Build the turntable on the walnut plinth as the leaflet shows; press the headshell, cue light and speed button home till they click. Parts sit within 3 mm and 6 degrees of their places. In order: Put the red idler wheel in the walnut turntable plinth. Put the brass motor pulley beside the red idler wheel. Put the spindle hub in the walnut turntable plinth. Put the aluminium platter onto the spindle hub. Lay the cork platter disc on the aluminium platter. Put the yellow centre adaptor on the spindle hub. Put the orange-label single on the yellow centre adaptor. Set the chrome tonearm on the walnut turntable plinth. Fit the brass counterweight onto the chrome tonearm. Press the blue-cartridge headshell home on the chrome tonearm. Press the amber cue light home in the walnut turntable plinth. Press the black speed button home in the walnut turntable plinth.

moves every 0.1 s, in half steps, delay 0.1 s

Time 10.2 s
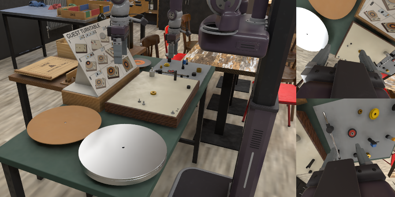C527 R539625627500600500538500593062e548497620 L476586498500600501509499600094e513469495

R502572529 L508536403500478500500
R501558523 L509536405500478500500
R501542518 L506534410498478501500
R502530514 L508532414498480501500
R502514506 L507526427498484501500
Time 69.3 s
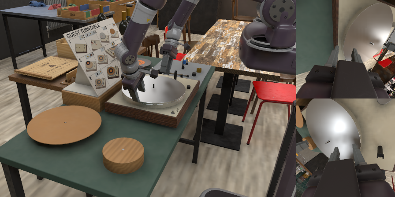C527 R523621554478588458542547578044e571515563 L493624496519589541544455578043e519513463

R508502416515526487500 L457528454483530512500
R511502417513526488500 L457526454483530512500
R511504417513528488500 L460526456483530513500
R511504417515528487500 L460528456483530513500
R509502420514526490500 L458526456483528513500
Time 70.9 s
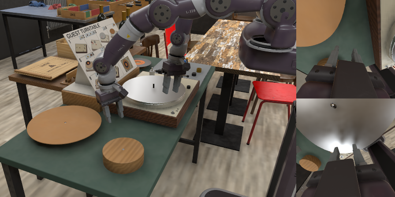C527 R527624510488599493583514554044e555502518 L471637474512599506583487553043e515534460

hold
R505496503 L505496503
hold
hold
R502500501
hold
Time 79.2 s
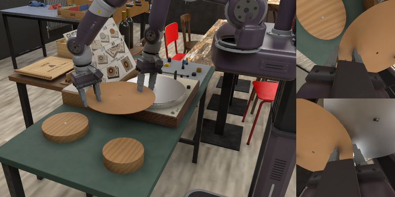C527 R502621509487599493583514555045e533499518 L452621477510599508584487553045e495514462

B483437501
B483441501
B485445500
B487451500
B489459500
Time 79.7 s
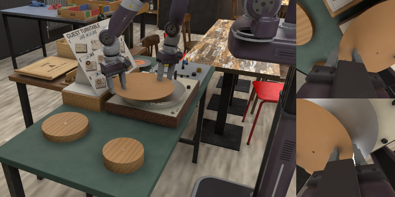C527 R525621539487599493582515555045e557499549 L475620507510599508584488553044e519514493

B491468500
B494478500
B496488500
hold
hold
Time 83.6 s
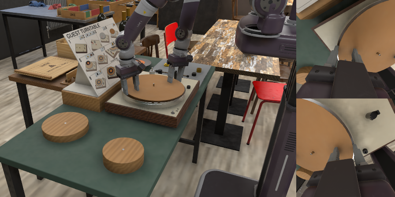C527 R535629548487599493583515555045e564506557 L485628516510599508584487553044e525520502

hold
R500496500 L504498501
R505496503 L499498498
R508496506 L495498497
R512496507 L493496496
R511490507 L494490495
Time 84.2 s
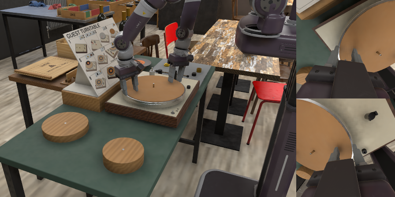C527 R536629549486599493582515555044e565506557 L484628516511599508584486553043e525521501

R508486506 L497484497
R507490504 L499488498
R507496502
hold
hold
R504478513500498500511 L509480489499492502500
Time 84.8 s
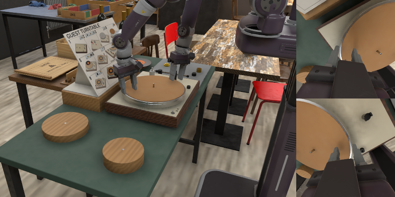C527 R537627550486599493582515555044e567504558 L483627515511599508583486553043e524520500

R505460532500496500500 L518462476499484502500
R510460562502490499500 L525460459496476501500
R515470592503486497500 L532468446496468501500
R515484606503484497500 L535474442496464501500
R516496608503482497500 L534476440496464501500
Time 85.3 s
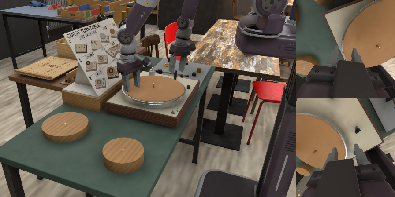C527 R538619562488599493578514561055e568497568 L487620506508599508573489567043e526508495

R516500610503482497500 L533476438496462499500
R516500610505484496500 L533474438494462500500
R516500610505484496500 L535474437494464500500
R516500610505482496500 L536474439496464501500
R517500612505482496500 L537476437496462501500
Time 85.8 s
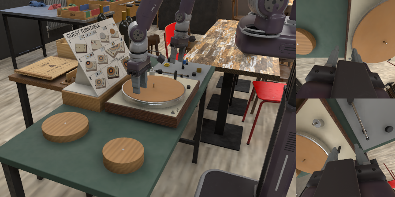C527 R542618594492599494567510574055e571497593 L497613488504600507543493590043e531495483

R516500610505484496500 L535476437494462502500
R516500608503484497500 L534476440494464500500
R515502611503482497500 L533474438496464499500
R514502609506482498500 L533476438496464499500
R514504609506484498500 L535476437494464502500
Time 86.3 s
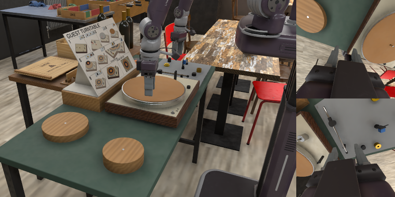C527 R545619621495600495555507583055e575500608 L505607472501600504512496599043e536488475

R513518607505484496500 L533476438494464502500
R513536598505484496500 L531478445496468499500
R510558583506486498500 L524484455496474499500
R509574566504490499500 L517488468496482501500
R506574546504494499500 L509492483498490501500
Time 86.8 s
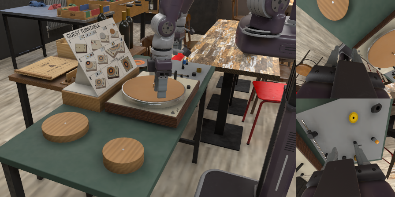C527 R548626648498600498542503591055e579513623 L513602457499600501482499598043e543482466

R505564532504494501500
R504548522
R502532514502498501500
R502516508
hold
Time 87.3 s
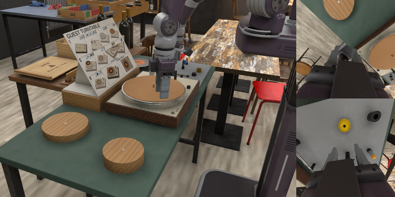C527 R548642656499600499538501593055e581531627 L514601455499600500477500597043e544481465

hold
hold
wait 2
R499500498 L499500498
hold
R501498498
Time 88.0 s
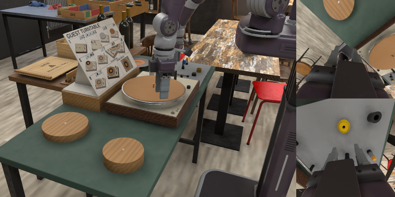C527 R548643657499600499538501593055e581532627 L514601455499600500478500597043e544481465

hold
hold
B501500500
B509500500
L502498499 B522499500
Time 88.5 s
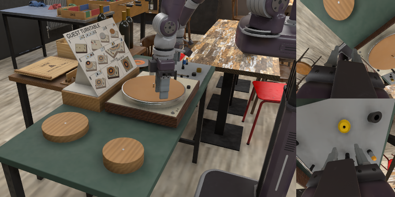C527 R548642657499600499538501593055e580532627 L514601455499600500478500597043e544481465

B532498499
B534498499
B527499500
B514500500
hold
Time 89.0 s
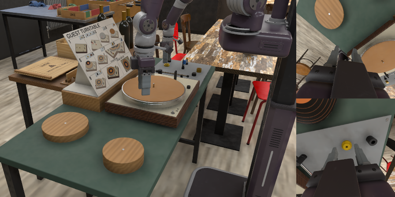C527 R533644664500600499538501593055e567532633 L498602462500600499478501597043e530481471

hold
hold
hold
hold
hold
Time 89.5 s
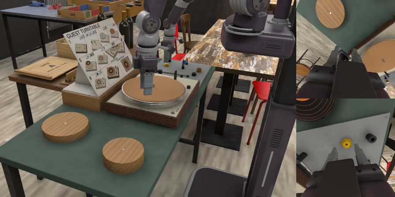C527 R535642663499600499538501593055e567532633 L500601461499600500478500597043e530481471

hold
hold
hold
R503512503
R504528505502500499500
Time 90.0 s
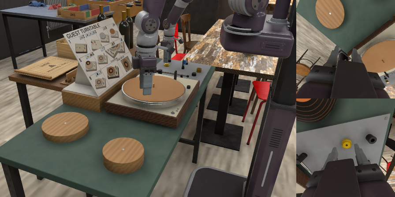C527 R535642663499600500538501593055e567531633 L500601461499600500478500597043e530481471

R503532503
R502526501
R504514499
hold
R502498499
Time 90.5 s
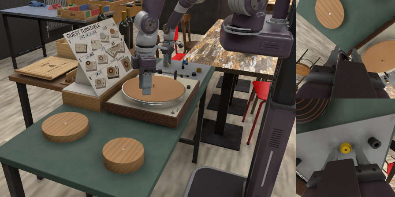C527 R535649664499600500538500593055e567539633 L500601461499600500478500597043e530481471

hold
hold
R502498499501500502460
R502498499501500502460
R502498499500500500460
hold
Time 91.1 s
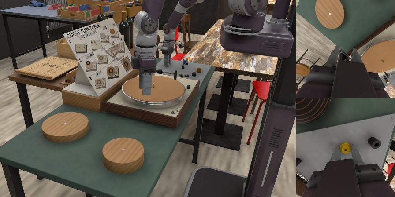C527 R535649664499600500538500593036e567538633 L500601461499600500478500597043e530481471

hold
hold
R499476490
R497456476
R492450446
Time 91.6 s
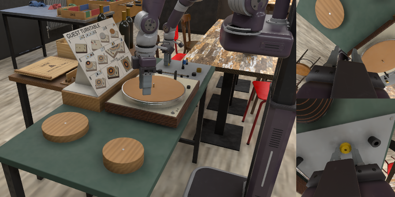C527 R534646662498600501538500593036e567536633 L500601461499600500478500597043e530481471

R486454419
R482456405
R483458403
R483458403
R483458403
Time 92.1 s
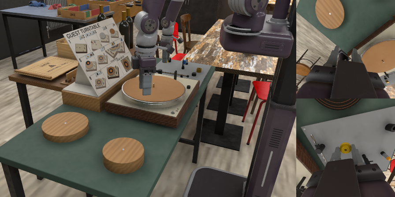C527 R530635640498600501538499593036e560518622 L500601461499600500478500597043e530481471

R481458403
R483458403
R483458403
R483460403
R483466401
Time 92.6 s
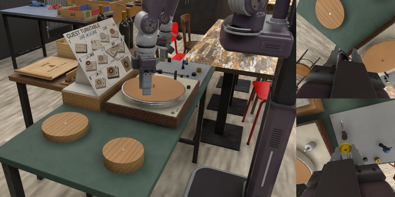C527 R525624614498600501538500592036e555505605 L500601461499600500478500597043e530481471

R482474399
R481482397
R481488397
R481494397
R481498397
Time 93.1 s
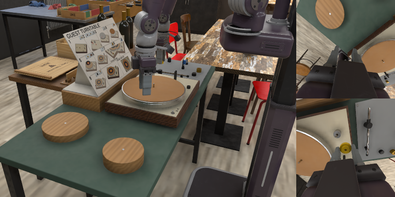C527 R520618586499600501538500592036e552500586 L500601461499600500478500597043e530481471

R481500397
R481500397500498500500
R481498397
R481498397498500501500
R480498399
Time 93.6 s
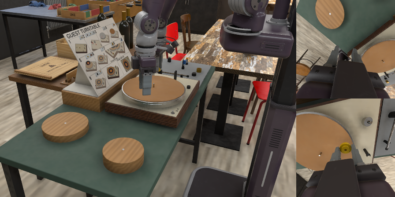C527 R514618555499600501537499593036e551503563 L500601461499600500478500597043e530481471

R481500403
R486500419
R490500432
R494506454
R496510474
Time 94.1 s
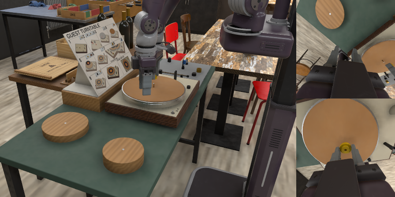C527 R510619535499600501537500593036e552509551 L500601461499600500478500597043e530481471

R499508490
R501502498
hold
hold
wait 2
R503496503
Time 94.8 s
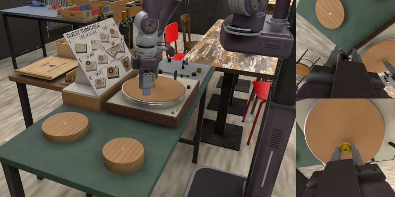C527 R509620533499600500537500593036e552511550 L500601461499600500478500597043e530481471

hold
hold
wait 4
R507506496
R514516490
R512518492
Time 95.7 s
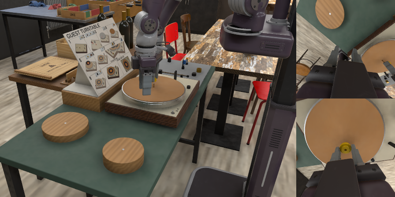C527 R510621533499600500537500593036e552511550 L500601461499600500478500597043e530481471

R506516498
R502510501
hold
hold
hold
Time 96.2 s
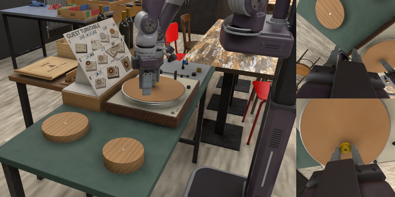C527 R511624532499600500537500593036e552514549 L500601461499600500478500597043e530481471

hold
R504506501
R502514501
R502516501
R502514501
hold
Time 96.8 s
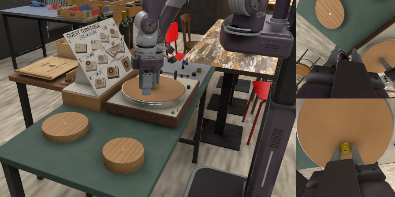C527 R511627532499600500537500593036e552516549 L500601461499600500478500597043e530481471

hold
hold
R502502501500500500513
hold
hold
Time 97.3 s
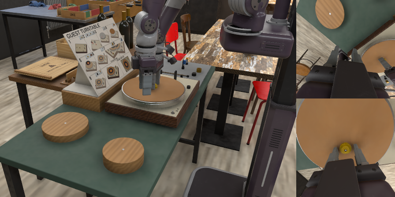C527 R511628532499600500537500593049e551517549 L500601461499600500478500597043e530481471

hold
hold
hold
R502474501 L504502528500504500489
R504450507 L505506557502508499500
R508452541498500501500 L507508586504512501500
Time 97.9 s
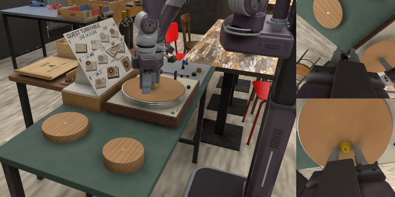C527 R511625532499600500537500593049e552515549 L500602465499600500480500598032e529481473

R513470578496500501500 L508510602504514501500
R515484598494500502500 L509512612504516501500
R516492602 L507514613504516501500
R517498604496502501500 L508514610504516501500
R516500602496502501500 L508512608506516500500
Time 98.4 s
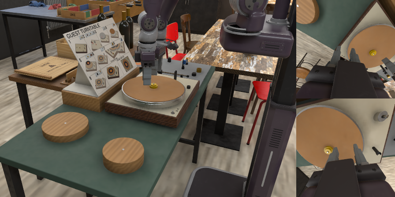C527 R514619554497600496537504593049e552504562 L501606493499600503493497600032e526483489

R516498602496500501500 L508512610506516500500
R517496604496500501500 L507514613506516500500
R517500606496500501500 L507514613506516500500
R515502604496500501500 L507512613506516498500
R517508604496500501500 L507512613506516500500
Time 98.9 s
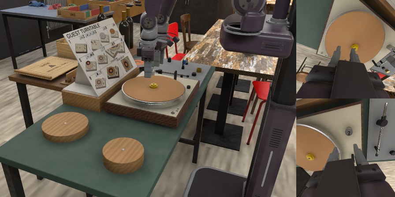C527 R517619582496600492537509592049e552501582 L503610523501600507508493599032e526487509

R516516602497500503500 L507514613506516500500
R517528597497502503500 L506514611506516500500
R516536593 L506512611506516500500
R515542590498500501500 L507512613506516500500
R512544582498500501500 L506514611506516500500
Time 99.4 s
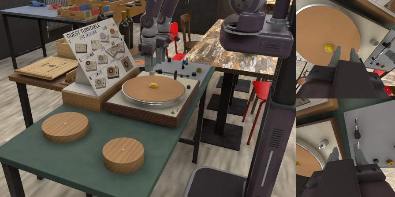C527 R521628611494599487538514592049e555510606 L505615557502599510524489597032e530496531

R511542570499500502500 L506514609506514500500
R510534555 L506512603506514500500
R508526539501500502500 L506510590506514500500
R503518524 L504508576506512500500
R501510510 L504508553506508498500
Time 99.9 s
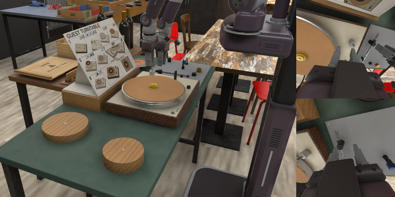C527 R523636625493599485537516591049e558519615 L506618581504599513535487593032e534505542

R502502501 L502506535
L501502516502502501500
R501496498500500500500
R501498498
hold
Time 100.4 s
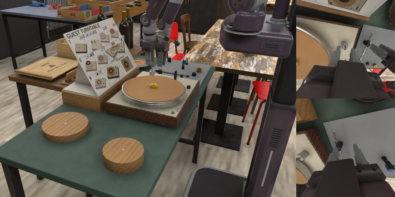C527 R523637626493599486537516591049e558521616 L506620588505599514538485591032e535510546

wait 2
R501498496
R500496494 L499498496
hold
R501498498
hold
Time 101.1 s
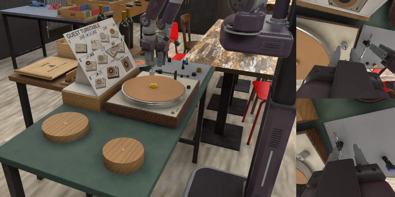C527 R523637626493599486537516591049e558521616 L506620587505599515538485591032e535510546

hold
B502498500
B508491500
B517481500
L499500504 B526471501
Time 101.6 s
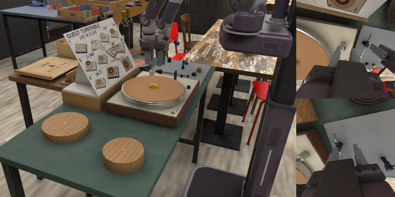C527 R522636628493599486537515592049e557521618 L505619589505599515538484591032e534510548

B533463501
B538457501
B540455500
B541454500
B539456501
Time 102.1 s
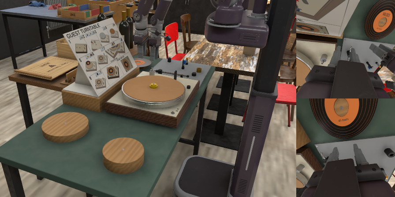C527 R512637657493599486537516592049e548521644 L495620618505599514537485591032e525510573

B536460501
B530466501
B524473500
B515483500
B507493500
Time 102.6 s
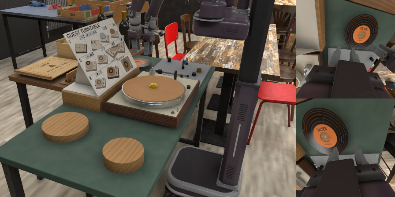C527 R503637680493599485537516592049e538521669 L486620642505599514537485592032e516509598

B508499501
B516501501
B521500501
B516500501
hold
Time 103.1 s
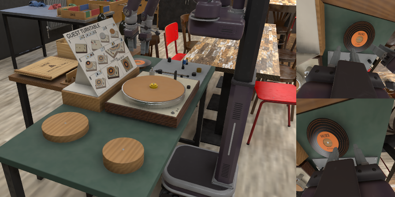C527 R496637682494599486537516592049e532521673 L479619644505599515537484592032e509510602

hold
hold
hold
hold
hold
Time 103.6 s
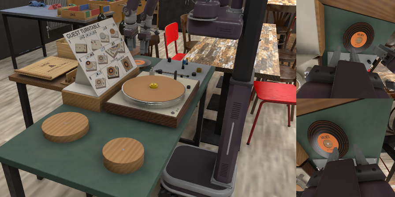C527 R497636682493599486536516592049e531521674 L480619644504599515537485592032e508509603

hold
hold
hold
hold
R502502499500500500483 L502512499
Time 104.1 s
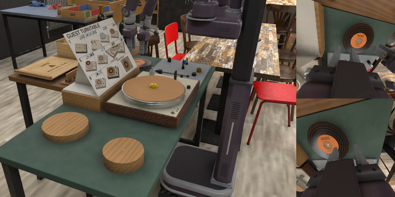C527 R496637683493599486536516592049e531521674 L479619644505599515537485592032e508510603

R501510502 L502530501
R500514500500502500500 L502548501
R501514498 L507558502
R503516495 L509562502
R501516496 L507560504
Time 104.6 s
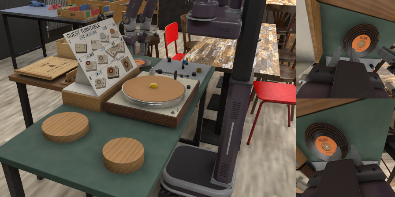C527 R496641683494599485537516591032e530524674 L480631645505599514537485592032e507518605

R500516494 L506554505
R501514496 L503544503
R501510496 L503534503
R499506496 L505526503
L502514499
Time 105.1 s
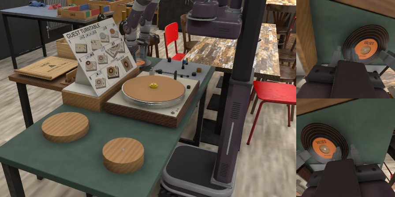C527 R495645682493599486537516591032e530529674 L481645647505599514537485592032e508534606

hold
hold
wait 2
R500502494 L504502501501502502500
R498506488 L506506505
R497504484 L507506510
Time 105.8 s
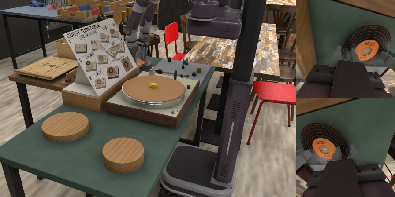C527 R495646682493599486537516591032e530530673 L481646647504599515538485591032e508535606

R495500485 L506500513
R498498488
L504498505
hold
R500498492
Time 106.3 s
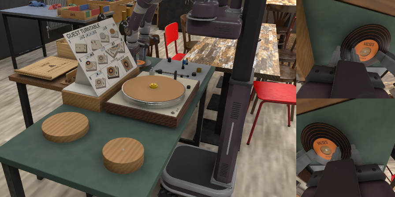C527 R495646680493599486537515592035e529529672 L482647648504599514538486592034e509536607

hold
hold
R500482492 L504480505
R500462492 L504460505
R500440492 L502438506
R500426492 L502424506
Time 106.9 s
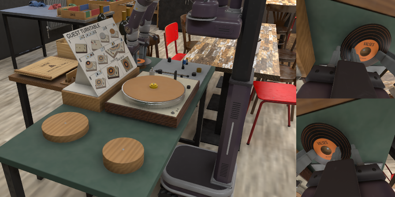C527 R494643680493599487537515592035e529526672 L482643648504599513538486592034e509532607

R500422492 L504418505
R500424492 L504422505
R500438492 L502436506
R500458492 L502456506
R500478492 L502476506504500499500
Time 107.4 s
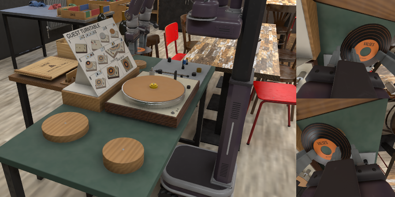C527 R495623680493599487537515592035e532507670 L482623648503599514538486592034e510513606

hold
L502494506
hold
B499500500
L504496505 B491500500
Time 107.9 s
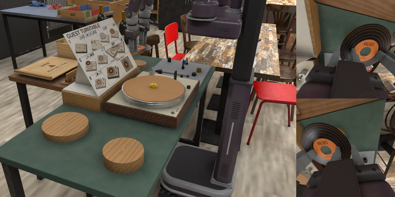C527 R494621680494599487537515592035e532506670 L482622648504599514538486592034e510512606

B476500500
R505494490 B461500500
B452500500
B449500501
B454500501
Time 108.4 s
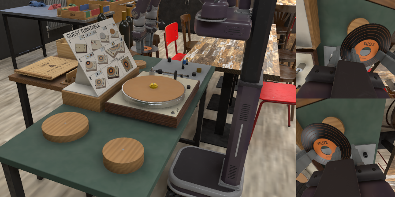C527 R508621675494599487537515592035e546506665 L496622643504599514538486592034e524511600

B466500500
B483500500
hold
B501501500
R496502493498500501500 B500503500
